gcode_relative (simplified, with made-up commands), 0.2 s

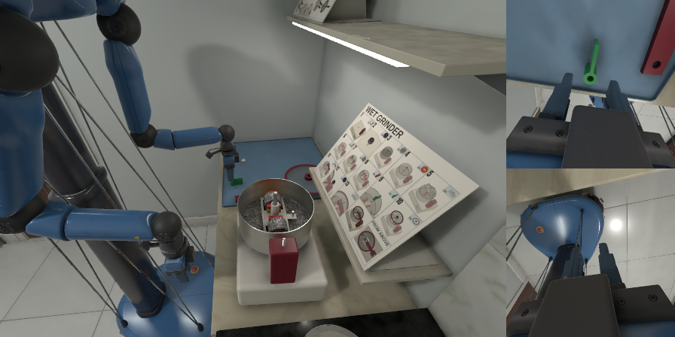R 204 -216 75, 0 0 -100, 0 -100 0, 26. L 350 272 70, 0 0 -100, 0 -100 0, 51. Base. Camera 409 -620 758, 4 80 -59, 100 -8 -4

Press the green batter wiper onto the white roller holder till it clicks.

T2 G91 G1 X0.7 Y0.1 Z-22.9 A0.0 B0.0 C0.0 S38.3
